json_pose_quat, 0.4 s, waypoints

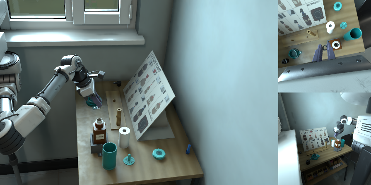R 620 -45 228, 47 4 -88, 7 -100 0, 16. Base. Camera 630 -1057 1034, 13 80 -59, 99 -10 8
{"arm": {"position": [0.620, -0.045, 0.228], "rotation": [0.010, -0.970, -0.034, -0.242], "gripper": 0.016}, "base": [0.000, 0.000, 0.000]}

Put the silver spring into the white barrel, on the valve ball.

{"arm": {"position": [0.608, -0.088, 0.227], "rotation": [0.007, -0.970, -0.021, -0.242], "gripper": 0.012}, "base": [0.000, -0.001, 0.000]}
